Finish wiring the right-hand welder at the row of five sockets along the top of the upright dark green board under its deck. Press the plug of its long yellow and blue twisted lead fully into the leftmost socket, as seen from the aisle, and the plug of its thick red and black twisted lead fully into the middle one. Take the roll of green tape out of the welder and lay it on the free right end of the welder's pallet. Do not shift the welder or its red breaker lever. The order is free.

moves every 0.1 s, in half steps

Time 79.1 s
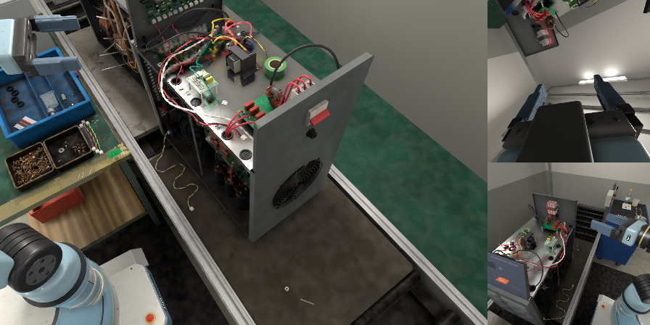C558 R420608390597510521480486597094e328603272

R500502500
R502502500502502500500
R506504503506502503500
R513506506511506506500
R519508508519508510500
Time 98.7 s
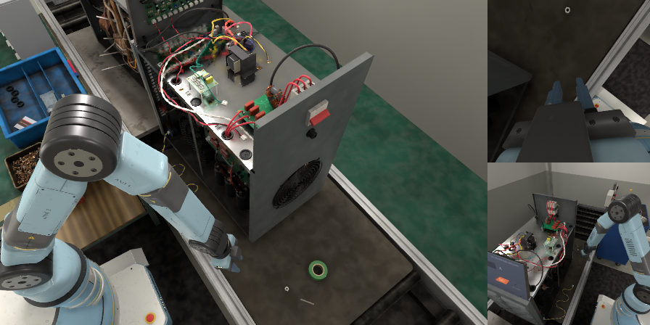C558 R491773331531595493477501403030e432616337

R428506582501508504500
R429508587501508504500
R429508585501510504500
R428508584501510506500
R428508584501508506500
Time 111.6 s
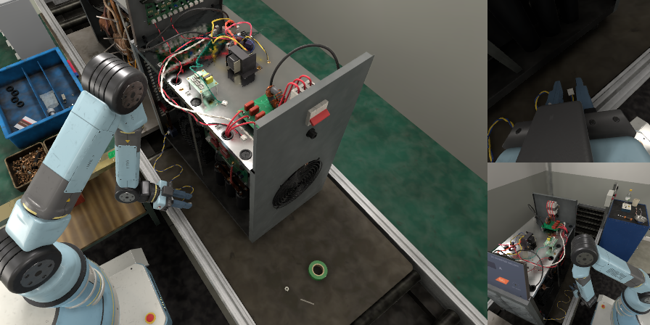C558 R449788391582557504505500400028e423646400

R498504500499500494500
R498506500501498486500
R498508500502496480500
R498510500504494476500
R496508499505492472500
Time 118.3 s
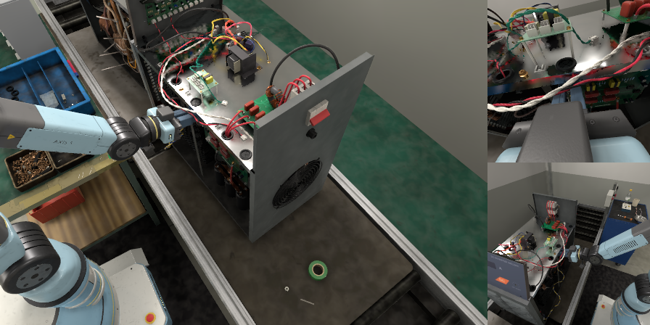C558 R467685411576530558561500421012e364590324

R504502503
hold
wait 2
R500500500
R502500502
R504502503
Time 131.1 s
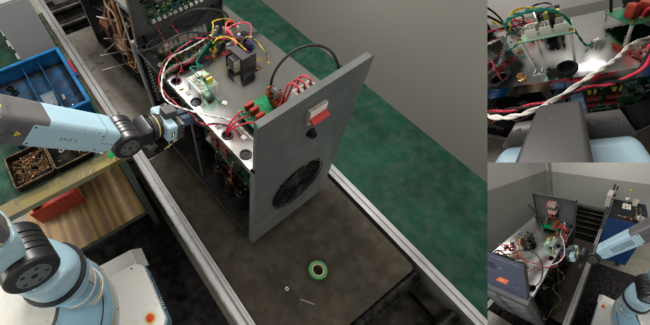C558 R469685412575530559562499421012e366590326

R506500503508500503500
hold
R504500501500500498500
R504502503497500495500
R504502503497500495500
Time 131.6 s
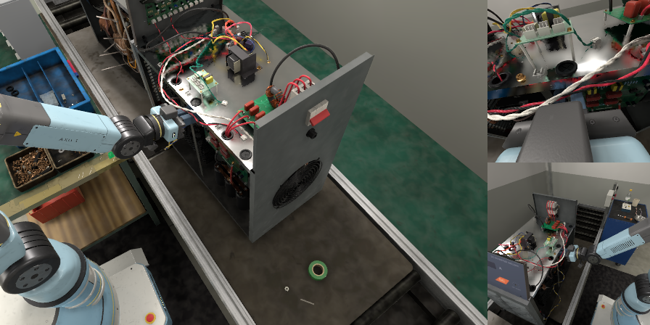C558 R469685412575529559562500421012e366590326

R503502505500500498500
R503500505504500503500
R503502505506500503500
R503502505502500500500
R503500505497500495500
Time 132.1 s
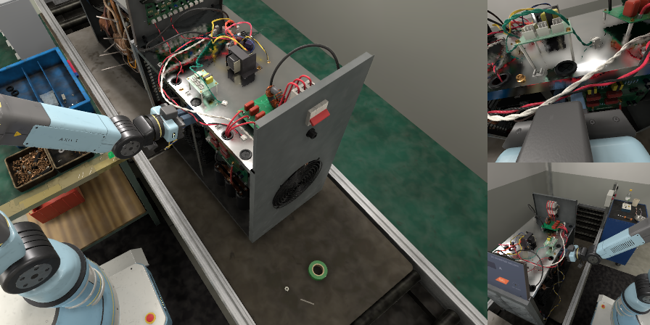C558 R469685412575529559561501421012e366590326

R503498505495500495500
R503498505500500498500
R503500505506500501500
R506498503508500503500
R506498503504498501500
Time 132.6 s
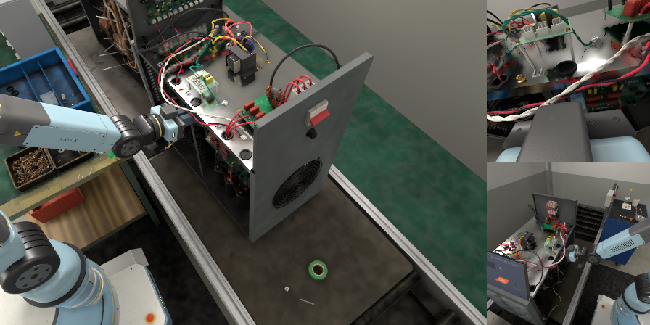C558 R469685412575530559561502421012e366590326

R504498503499498496500
R506500501495500493500
hold
R504498503504502501500
R506500503508502503500
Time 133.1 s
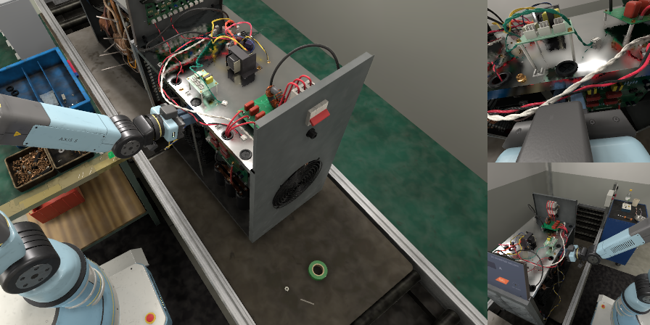C558 R469685412575530559561501421012e366590326

R506500501
R506498501500500498500
R504500503497500495500
R506500503495500493500
R506500501499500496500
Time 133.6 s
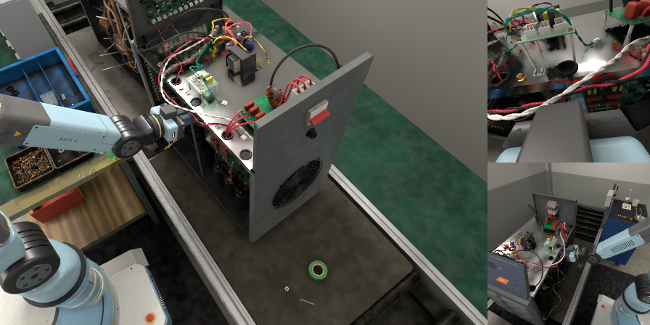C558 R469685412575529559562499421012e366590326

R506498501504500501500
R506500503508502503500
R504500503504502501500
R506498501499500496500
R506498503495500495500
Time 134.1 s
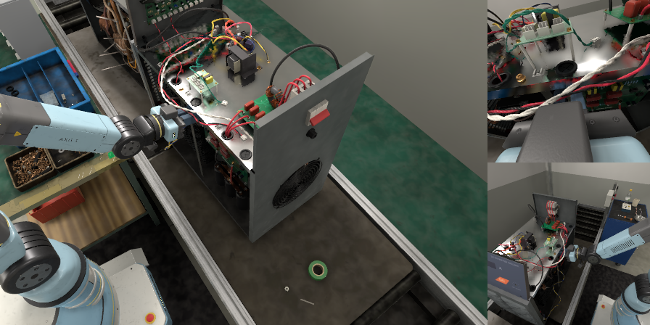C558 R469685412575530559562500421012e366590326

hold
R506500501504500501500
R506498501508500501500
hold
R506500501499502496500
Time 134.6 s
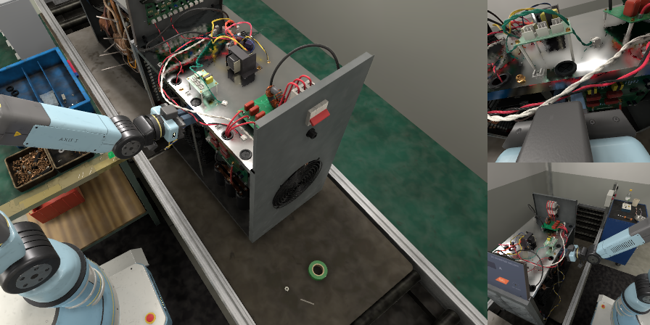C558 R469685412575530559562502421012e366590325

R506500501495500495500
R506498501497500495500
R506500501502502498500
R506502501506502501500
R506502501506500501500
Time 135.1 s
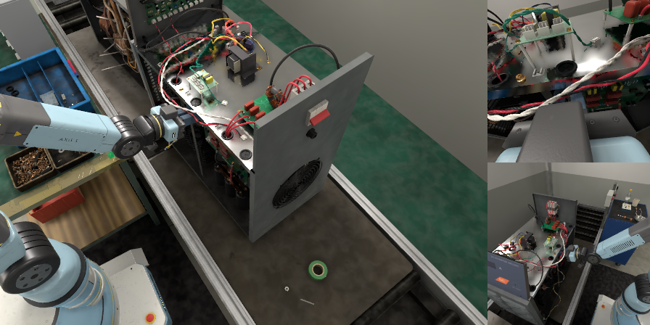C558 R469685412575529559562501421012e366590326

R506500503504500501500
R504502503500502500500
R503502505495502495500
R503500505495500495500
R504500503500498498500
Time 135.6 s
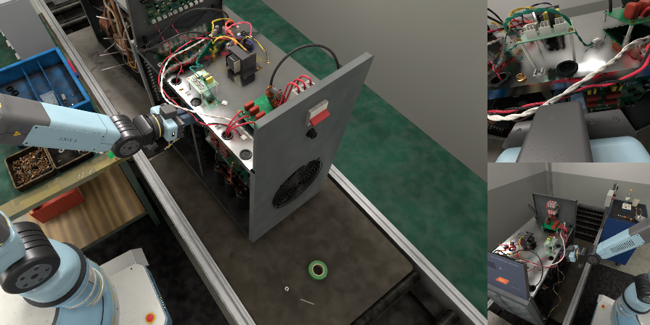C558 R469685412576530558561499421012e366590326

R503500505506498503500
R503500505508500503500
R503498505502500500500
R504498503497500495500
hold
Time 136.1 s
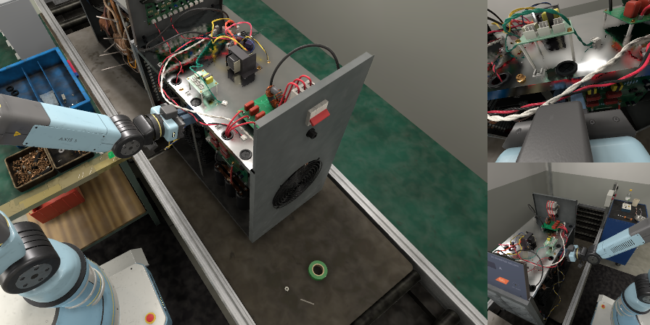C558 R469685412575530559561500421012e366590325

R506498503
R506498503504500501500
R506500503506500501500
hold
R504498503499500496500
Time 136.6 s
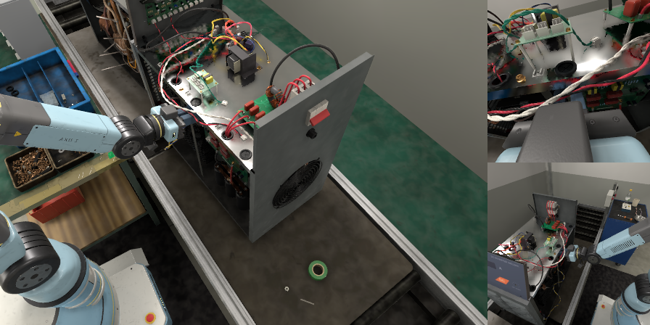C558 R469685412575529559562501421012e366590326

R506498503495500495500
R506500503
R504500503504500499500
R504500503508500501500
R506498503
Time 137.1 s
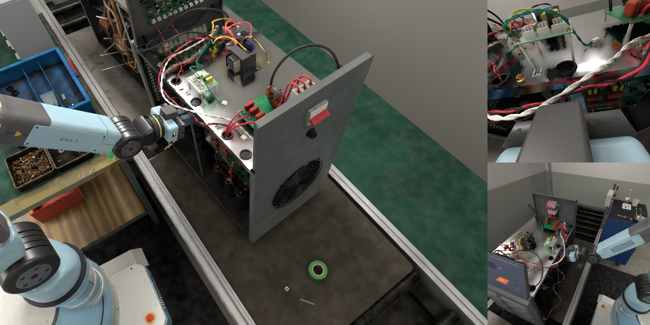C558 R469685412575529559562502421012e366590326

R506500503500500498500
R504500503497500495500
R504500503497502495500
R504498503500502498500
R506498503506500503500
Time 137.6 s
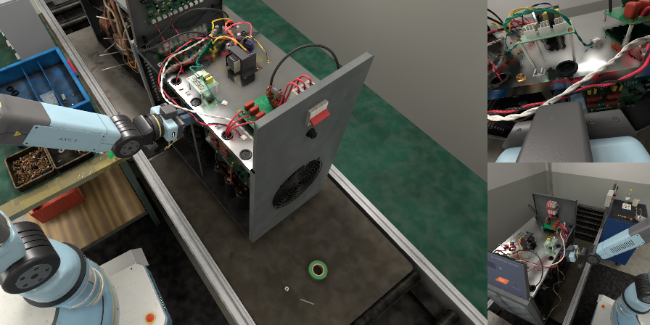C558 R469685412576529558561500421012e366590326

R506500503
R504498503502500498500
R506498503497500495500
R506498501495500495500
R506500501501500496500
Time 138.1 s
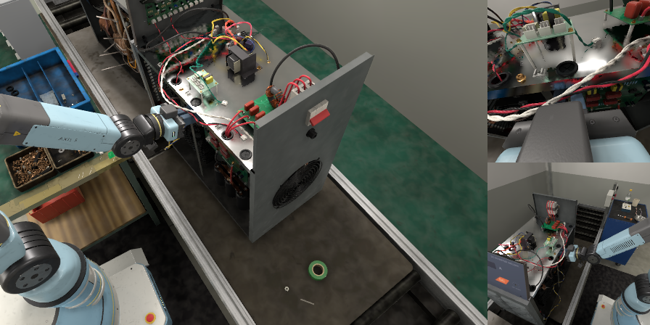C558 R469685412575530559562499421012e366590325

R506498501506500501500
hold
R506500501
R506502501499502496500
R506500501497502493500
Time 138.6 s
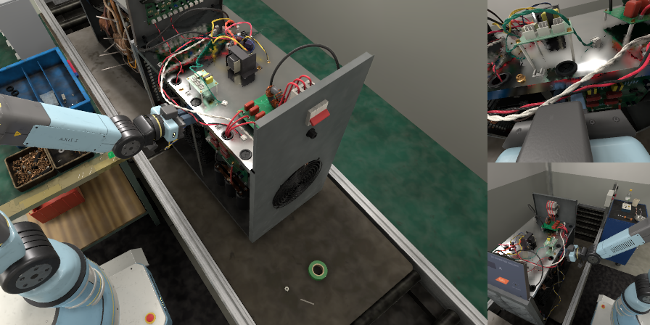C558 R469685412575529559562500421012e366590326

hold
R506502503502500500500
R506502503506500503500
R504502503506500503500
R504500503502500500500
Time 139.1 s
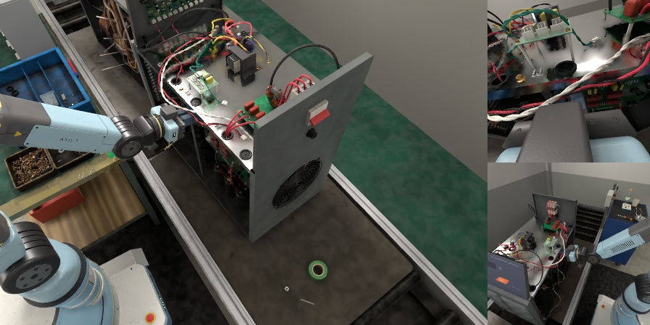C558 R469685412575529559562502421012e366590326

R503500505496500497500
R503500505495500495500
hold
R504498503504500499500
R506498503508500503500
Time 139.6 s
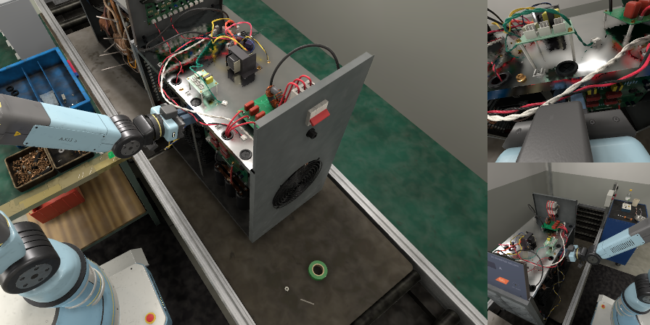C558 R469685412575529559561500421012e366590326

R506500503
R504500503500500498500
R504498503495500493500
R506498503
R506500503502500498500
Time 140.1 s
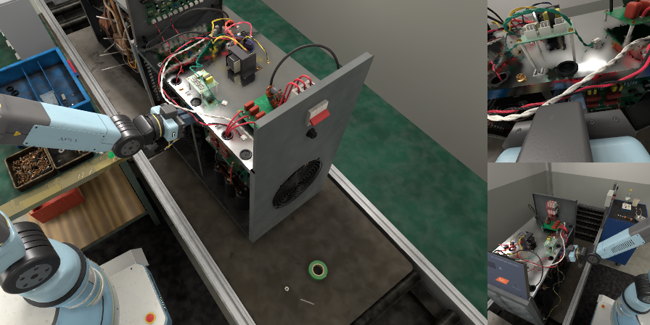C558 R469685412575530559562499421012e366590326

R506500503506500501500
R506498503506500503500
R504500503502500500500
R504500503497500495500
R506500503495500493500
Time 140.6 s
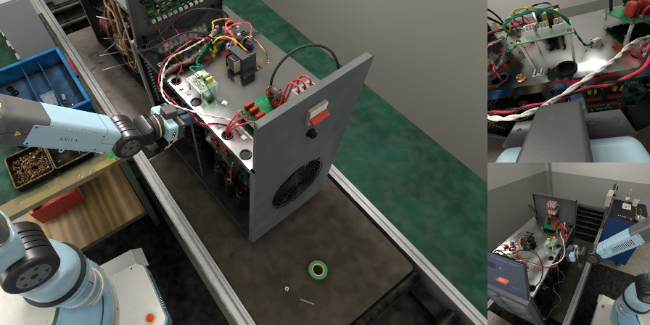C558 R469685412575530559562499421012e366590326

R506500503500500498500
R504500503506500501500
R504500503508502503500
R506500503504502501500
R506500503497500495500
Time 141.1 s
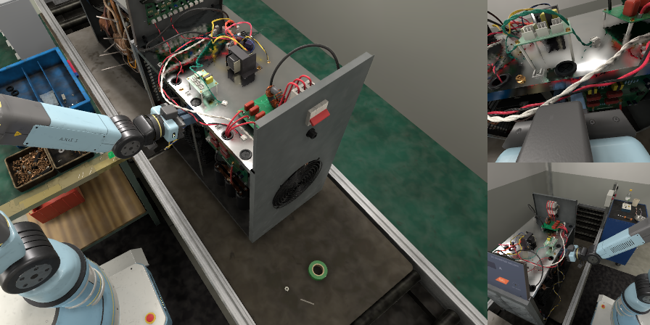C558 R469685412575529559561502421012e366590326

R504498503
hold
R506500503502500500500
R506498501506500501500
hold
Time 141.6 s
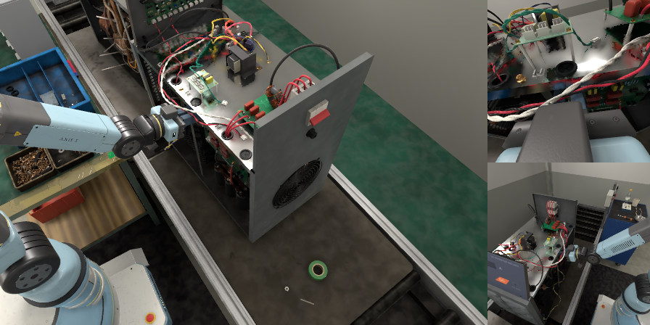C558 R469685412575530559562502421012e366590326

R506498503500500498500
R506500501495500495500
hold
R506500501502502498500
R506500501506502501500
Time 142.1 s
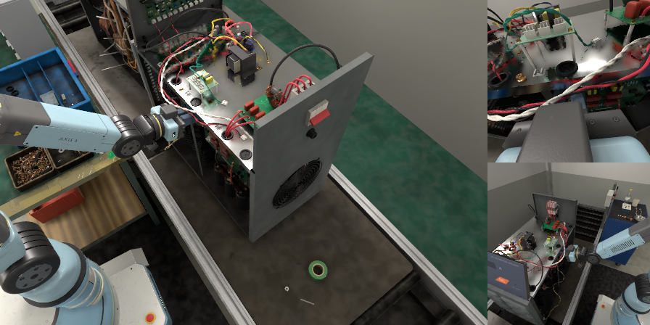C558 R469685412575530559562500421012e366590326

R506502501506500503500
R506502501502500500500
R506502503497502495500
R506502503495502493500
R504502503498500498500
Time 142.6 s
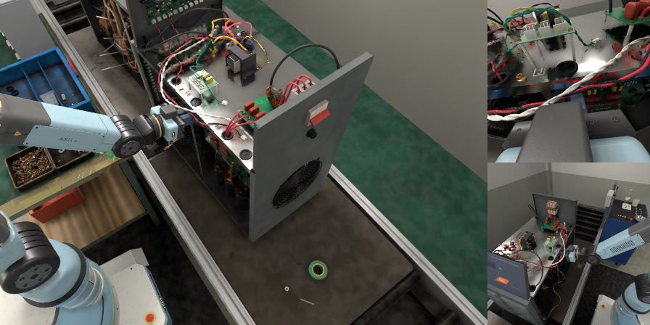C558 R469685412576529558561499421012e366590326

R503502505504500503500
R504500503506500503500
R504500503506500503500
hold
hold
R505500505500500498500
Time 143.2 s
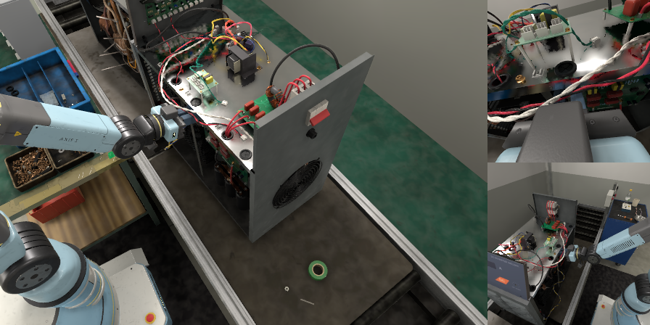C558 R469685412575530559561502421012e366590326

R507502505499500496500
R511502508
R512502510
R516502511
R516502513500500498500
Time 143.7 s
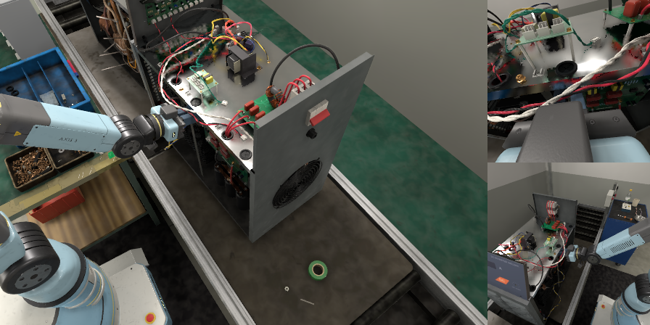C558 R469685412575530559561501421012e366590326

hold
hold
hold
hold
R509502506
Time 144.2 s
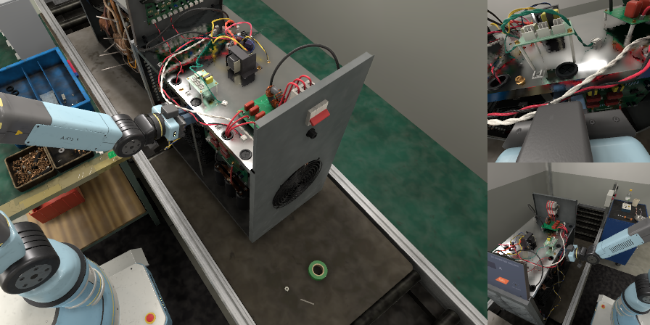C558 R470685413575530558561500421012e367590326

R506500503
R502500500
R500500500
R498500500
hold
hold
R498500498
R496498497
hold
hold
R498500500
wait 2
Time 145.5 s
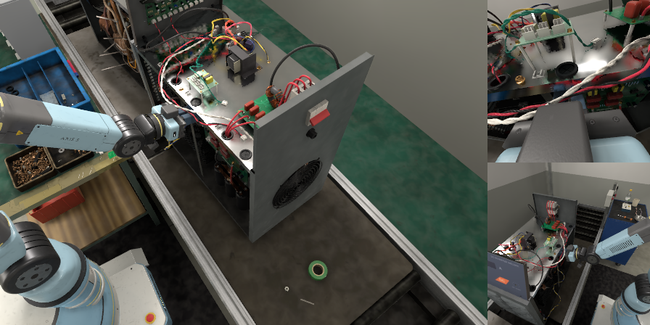C558 R470685413576529559561501421012e366590326

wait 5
R498502500500500500510
R498502500500500500509
hold
hold
hold
hold
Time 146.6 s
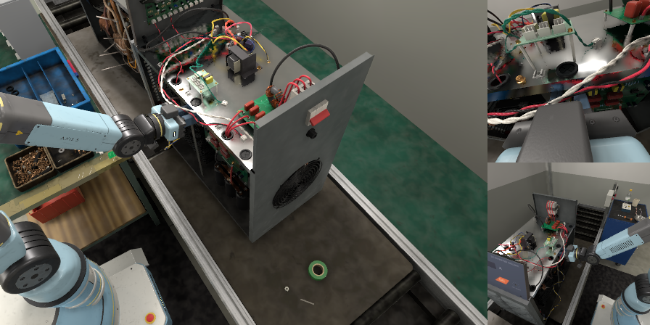C558 R470685413576529559561500421021e366590326

R495500495
R490498490
R481498484
R475498481498498500500
R466496475493498503500
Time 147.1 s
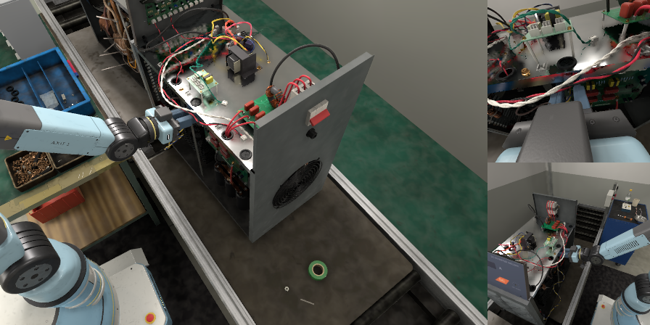C558 R465684410575530559562500421021e363590323

R461492470490496508500
R453486467485494514500
R454480465482494521500
R461474470479494525500
R472470476476494528500
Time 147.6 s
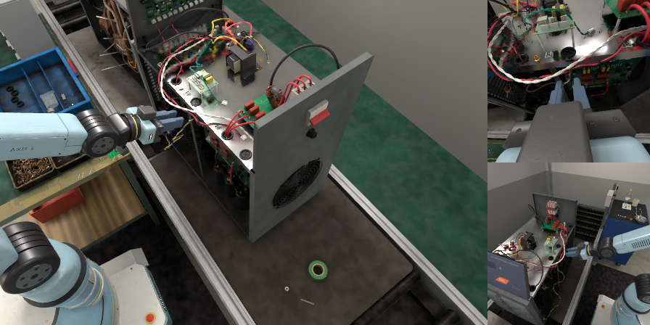C558 R454679401566551556566498425021e346591308

R486466487475496528500
R498462491475498528500
R506460499475498528500
R508458499474500530500
R510458500474500530500
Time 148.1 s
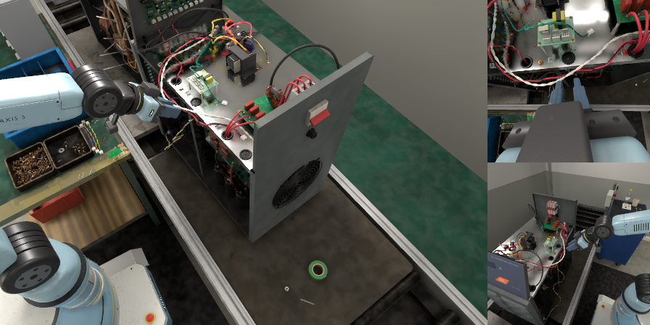C558 R455668400548577542567498426021e344591307

R512458500476500528500
R512458500477502526500
R513460498477504524495
R520468493482510521500
R526476491487518516500
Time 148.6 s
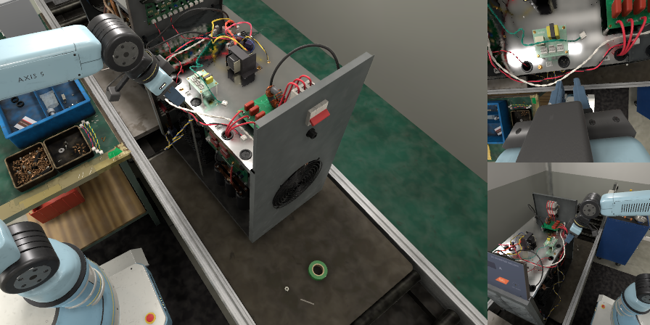C558 R459657399530592524564499423016e354590315

R535486488494526511500
R540492483497532504500
R542498481498536500500
R542498481500536500500
R544500482500536500500
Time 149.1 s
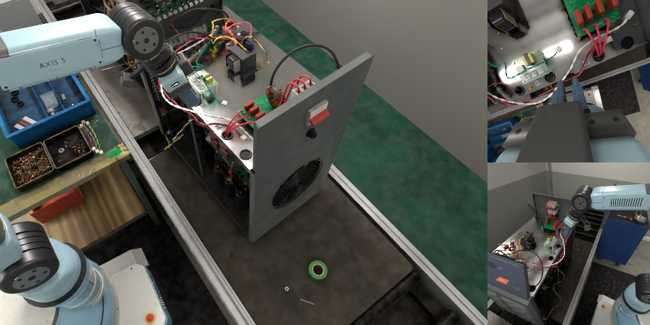C558 R470655395532594512537499407016e361590321

R544500480500538500500
R544500482500538500500
R542498481500536500500
R537498485500532500500
R533498486500528498500
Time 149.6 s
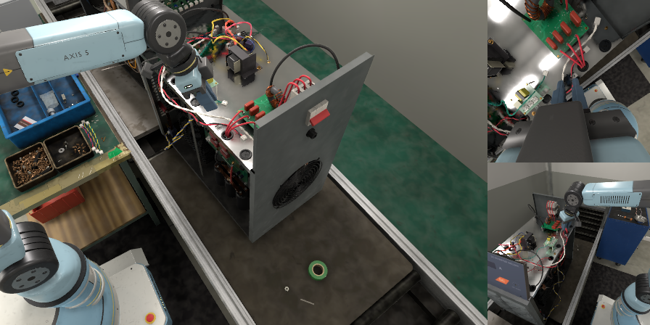C558 R481654390534594501506499400016e369591326

R523500488498520498500
R514500492500512500500
hold
hold
hold
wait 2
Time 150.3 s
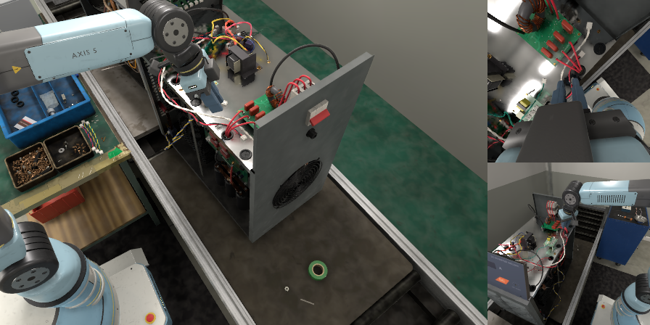C558 R484654389535594499498499400016e372591328

R496508499499500504500
R494518499501500508500
R492530499501498516500
R488540500500496524500
R486550501501496529500
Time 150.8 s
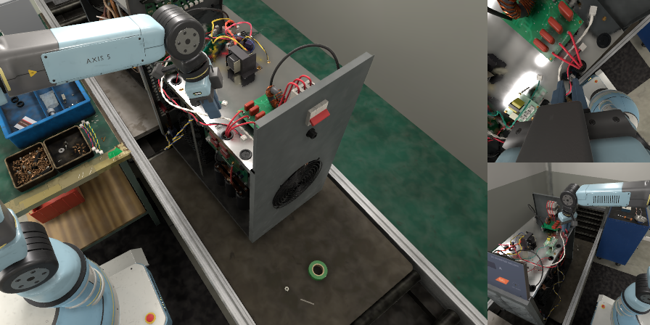C558 R482660389524597499499499400016e376592330

R486552501501496529500
R488544500500498522500
R492536501499498514500
R496522499501498508500
R498512498
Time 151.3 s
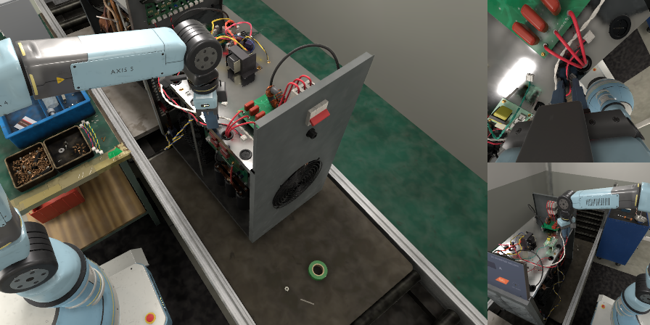C558 R480670389506600499502499400016e382593334

R498506498
hold
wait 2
R500506500
R500510500
R498508500
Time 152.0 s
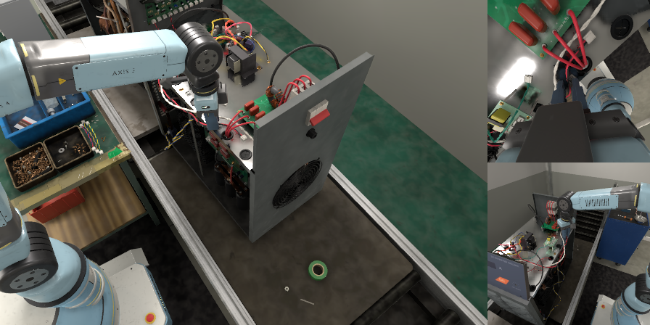C558 R480672389506600499502499400016e383593334

R498504500
hold
hold
R498500500500500500494
hold
hold
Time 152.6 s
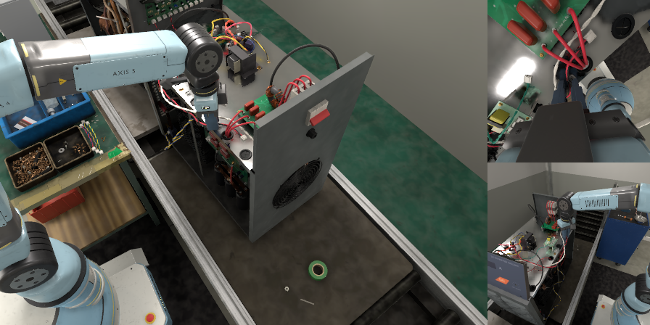C558 R480672389506600499502499400010e383593334

hold
R500502498500500500497
hold
R498502500500502500497
hold
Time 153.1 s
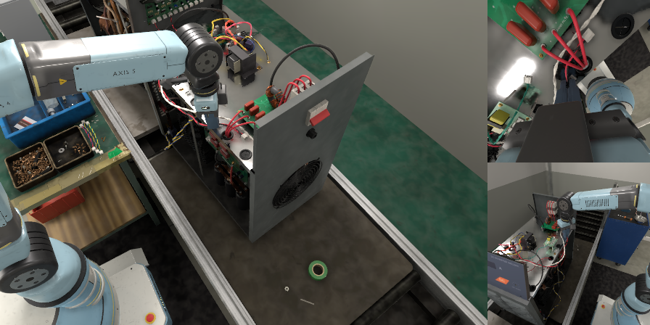C558 R480672389506600499501499400004e383593334

hold
R500500498500498500504
hold
hold
R498502500
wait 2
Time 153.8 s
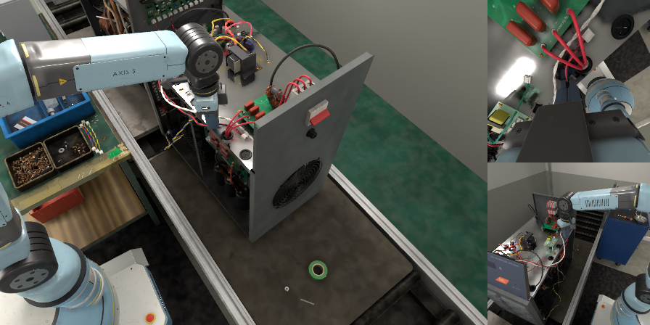C558 R480672389506600499502499400005e383593334

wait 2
R496500501
R491500502
R481498503
R473498503
R460496505
